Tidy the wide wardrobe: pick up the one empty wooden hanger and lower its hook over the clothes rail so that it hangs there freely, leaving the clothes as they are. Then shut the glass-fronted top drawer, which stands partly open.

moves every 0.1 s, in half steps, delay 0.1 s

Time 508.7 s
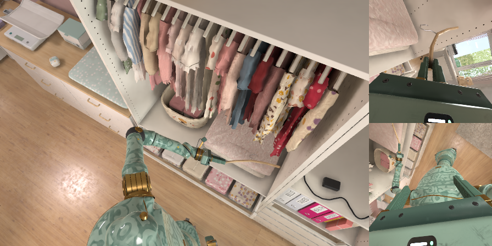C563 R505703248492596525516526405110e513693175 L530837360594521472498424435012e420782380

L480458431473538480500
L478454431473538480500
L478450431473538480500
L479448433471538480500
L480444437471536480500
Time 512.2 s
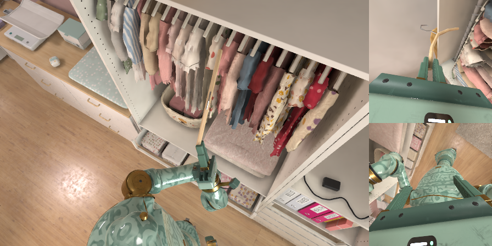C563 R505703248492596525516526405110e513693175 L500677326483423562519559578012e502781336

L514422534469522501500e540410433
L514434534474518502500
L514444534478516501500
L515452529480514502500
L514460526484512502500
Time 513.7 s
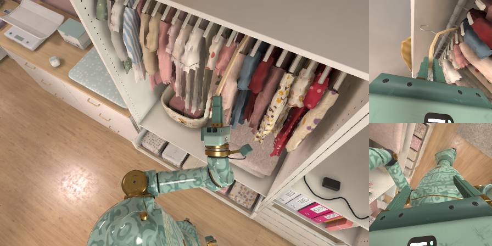C563 R505703248492596525516526405110e513693175 L515652351505453588532585543012e513748320

L537468553480504513500
L532468550478502513500
L532470550478502513500
L532472550482502512500
L530472549484502512500
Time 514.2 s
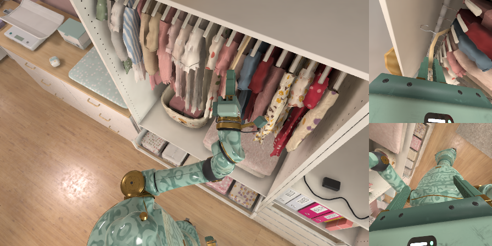C563 R505703248492596525516526405110e513693175 L525645365510472595522594525012e511733321

L530474549484502512500
L526478543488502509500
L525482537491502506500
L522486534495500505500
L519488530495500503500
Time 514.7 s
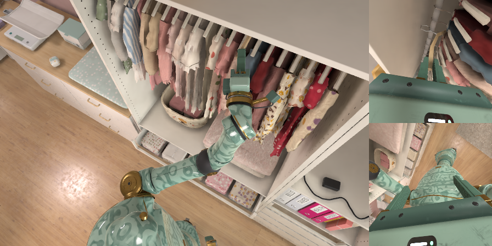C563 R505703248492596525516526405110e513693175 L532639376512485598514598514012e506718324

L510492518
hold
hold
hold
hold
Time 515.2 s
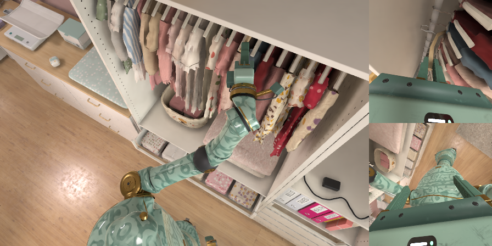C563 R505703248492596525516526405110e513693175 L534638380513487598513598512012e504714325

L500500500
L501496506
L506492515
L509490523
L512494526
L511500522
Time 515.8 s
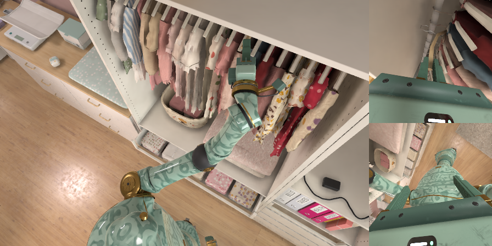C563 R505703248492596525516526405110e513693175 L536637382512487598512599512012e503712326

L510508516
L507512511
L504516507
L504518509
L504518509
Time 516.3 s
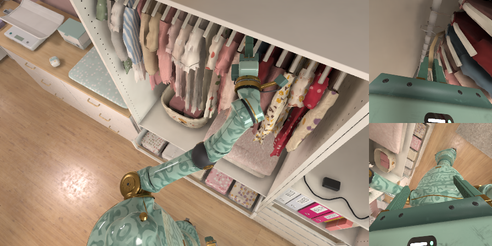C563 R505703248492596525516526405110e513693175 L538639386513486598512598512012e503713328

L501516506
L500514500
L500512498
hold
hold
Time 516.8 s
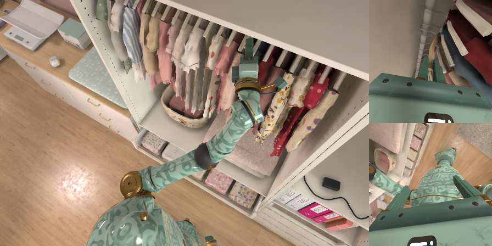C563 R505703248492596525516526405110e513693175 L539643388513486598512598512012e505718329

hold
hold
L498498500500500500518
hold
hold
hold
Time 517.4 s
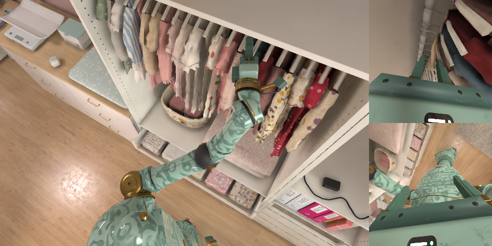C563 R505703248492596525516526405110e513693175 L539644388513487598512599512030e505718329

L497502495
L493508485
L489510478
L484510477
L484510475e507522496
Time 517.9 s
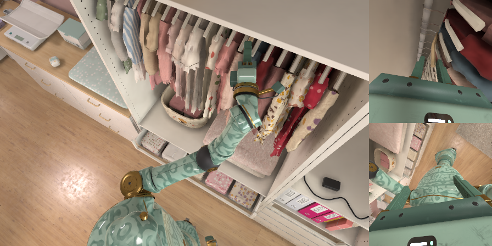C563 R505703248492596525516526405110e513693175 L537645385513486598512598512030e506720328

L481508470500500500500
L474514457
L466528440502498500500
L465554438504498499500
L472582451505496497500
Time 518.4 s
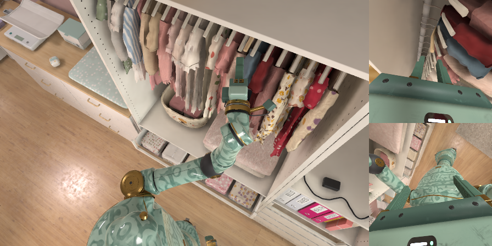C563 R505703248492596525516526405110e513693175 L531651373513485598513598514030e510728323

L480602468505494497500
L483610477506494499500e506618490
L481610480504494499500e495616497
L481610480503494497500
L481610482
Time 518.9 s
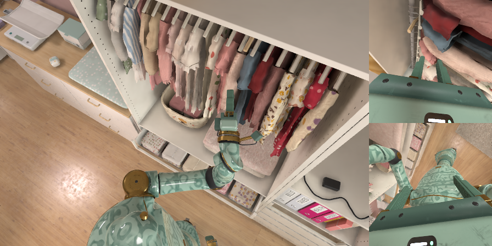C563 R505703248492596525516526405110e513693175 L525678365510479597514597519030e513757319

L484612483502496500500
L484610485
L483612489e451604499
L483614489e443600501
L484614491498498502500e434598501
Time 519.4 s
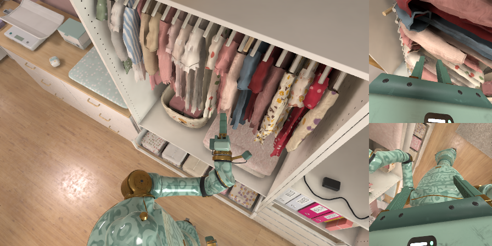C563 R505703248492596525516526405110e513693175 L521707361509478597514597521030e503787318

L484612493497500503495e426590500
L484614493e420584500
L484614493497500503496e414578499
L485614495495502503500e410570500
L483612498493502504495e404558503
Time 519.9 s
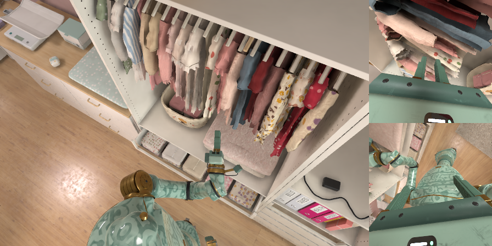C563 R505703248492596525516526405110e513693175 L517737359510480597512597519022e483811319

L484614500493502504500e402550504
L484614500493502506496e403542506
L484614500491502506500e405534507
L482614500489504507497
L482614500489506507500
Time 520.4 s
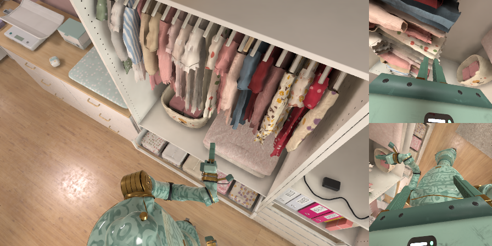C563 R505703248492596525516526405110e513693175 L512767359514486598508599513009e457823321

L482614502489506507500
L482614502487504507500
L482614502485504507491e431500520
L482614500486506509500
L480614501486508509500
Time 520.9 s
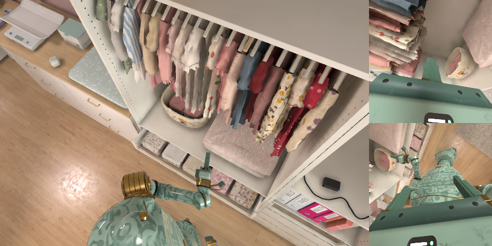C563 R505703248492596525516526405110e513693175 L508798359519498598502600502000e434826326

L478614501484508510500
L478614501484508510500
L478616501482508510500e466484539
L477616499482508510500e472482541
L475614499480508513500e478482540
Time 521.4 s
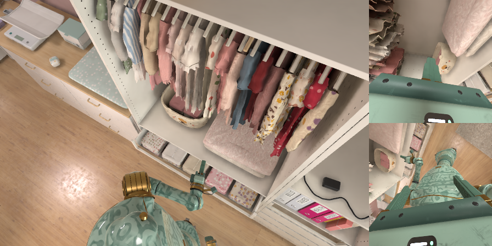C563 R505703248492596525516526405110e513693175 L502829359526513596493599488000e421822334

L473614498480510513500e485480540
L470614496478512513500
L470614495478512513500
L470616495476510514500
L470614493476510514500
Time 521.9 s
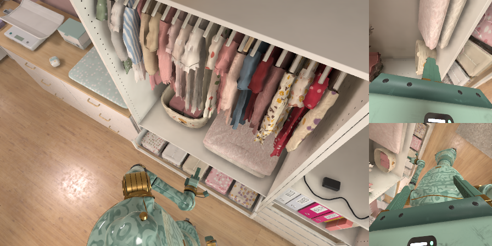C563 R505703248492596525516526405110e513693175 L494859358533532589480594473000e417818344

L467612491474512514500
L464612488473514516500
L462612488473514516500
L462612486473514516500
L461612482471514517500e505500503
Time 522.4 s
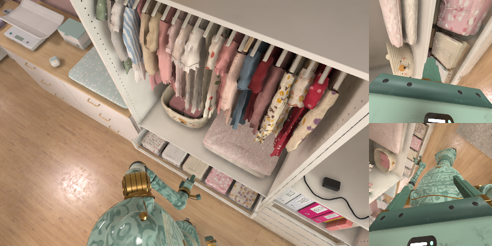C563 R505703248492596525516526405110e513693175 L485890356536555576464583457000e417816348

L461608480471514517500e506502501
L459604481471514517500e507504496
L461590480474512514500e506506492
L472566484480510511500
L483538489487506507500
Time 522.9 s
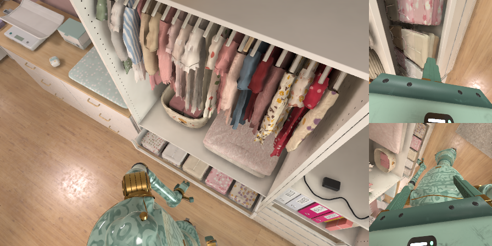C563 R505703248492596525516526405110e513693175 L475916351534575557448565445000e419817346

L493516495
L498502498498502500500
hold
hold
L515500521
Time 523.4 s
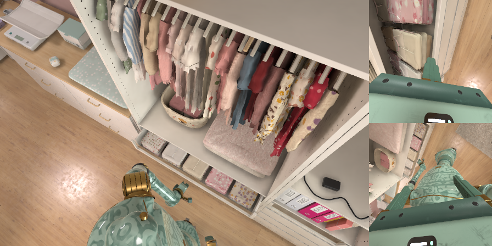C563 R505703248492596525516526405110e513693175 L473920350534578553445562444000e420818345

L528500541
L531498546
L525498539
L523498536
L520498534
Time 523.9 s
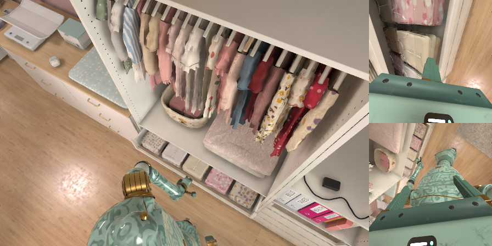C563 R505703248492596525516526405110e513693175 L480920359534578553445562444000e423817348

L525498539
L535498554
L538498559
L536496558
L532496550
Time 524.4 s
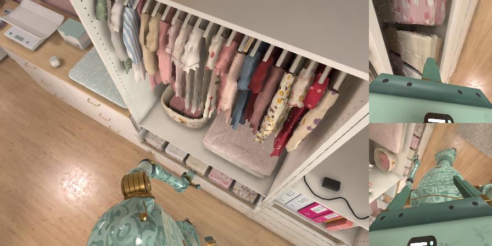C563 R505703248492596525516526405110e513693175 L487920371534578552445561443000e428816350

L528496543
L523496536
L519498530
L519498529
L516498525
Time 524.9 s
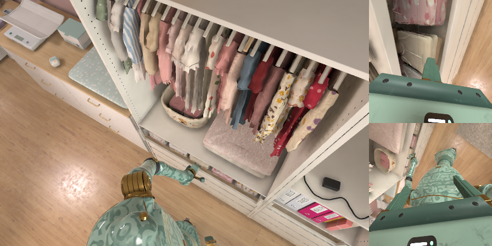C563 R505703248492596525516526405110e513693175 L493920380534578552445562444000e434816352

L510498516
hold
hold
hold
L502500502
L503500505
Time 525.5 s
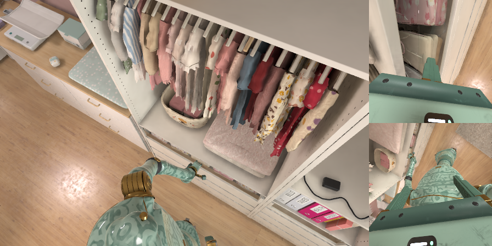C563 R505703248492596525516526405110e513693175 L495920383534578553445562444000e437816352

L506500507
L506500507
L506500507
hold
L503500503
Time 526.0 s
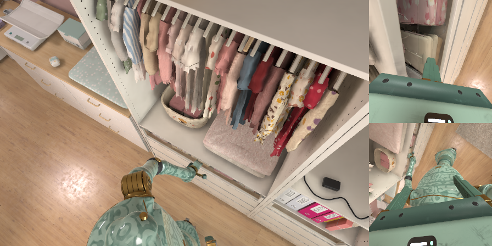C563 R505703248492596525516526405110e513693175 L496920385534578553445562444000e438816352

L503500503
hold
L503498505
hold
L505498505500500500500
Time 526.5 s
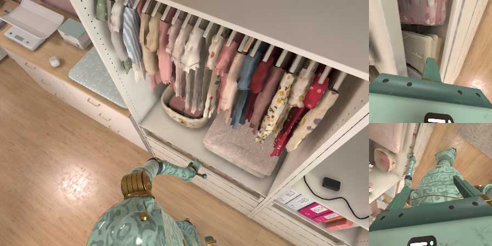C563 R505703248492596525516526405110e513693175 L496920385534578553445562444000e438816352

L505498505
L503500505
hold
L500500500500500500500
hold
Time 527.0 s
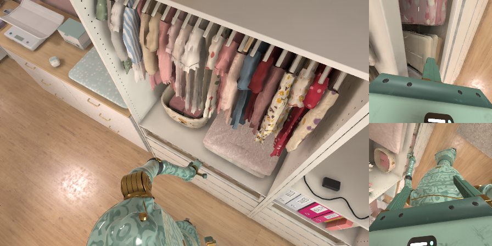C563 R505703248492596525516526405110e513693175 L497920386534578553445562443000e439816352

hold
hold
hold
hold
L487498480
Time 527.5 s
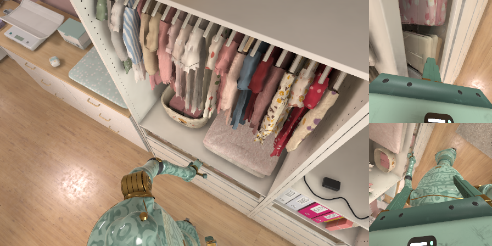C563 R505703248492596525516526405110e513693175 L497920385534578552445561443000e439816352

L472496457500500500534
L459488436
L452478425500500500540
L452466425500500500540
L455462430500500500540
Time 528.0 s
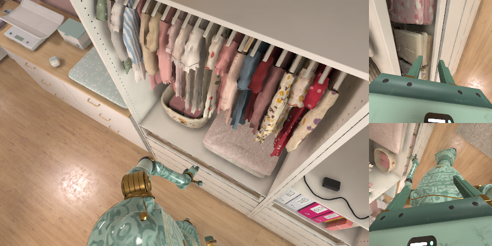C563 R505703248492596525516526405110e513693175 L488916372533578552445561443054e429815353

L466466448502500500540
L477476464502500500530
L487488480
L496496493
hold
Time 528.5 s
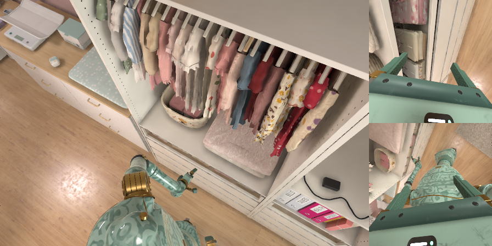C563 R505703248492596525516526405110e513693175 L481909362534578553445562444110e420812355

hold
hold
hold
hold
hold
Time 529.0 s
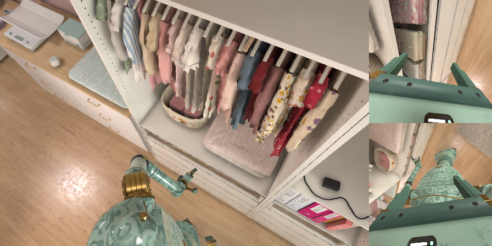C563 R505703248492596525516526405110e513693175 L481909362534578553445562444110e420812355

hold
hold
hold
hold
hold
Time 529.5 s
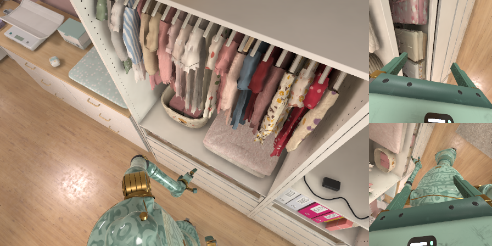C563 R505703248492596525516526405110e513693175 L481909362533578553445562444110e420812355

done
